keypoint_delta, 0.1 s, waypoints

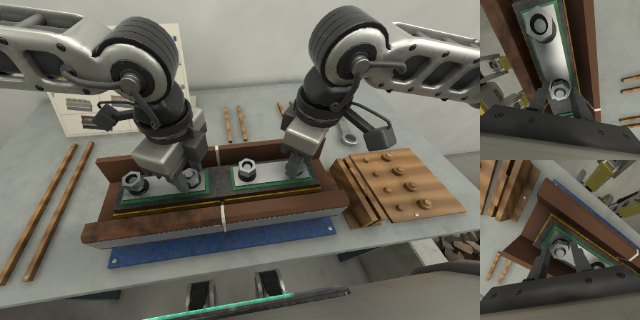R 113 292 217, 1 100 0, -57 1 -82, 40. L -95 294 187, 0 100 0, 33 0 95, 40. Base. Head -8 53. Camera 446, 0 79 61, 100 0 0

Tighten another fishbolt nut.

R500500500477500468523499533 L500500501487500461514500537 B500500500 E497500
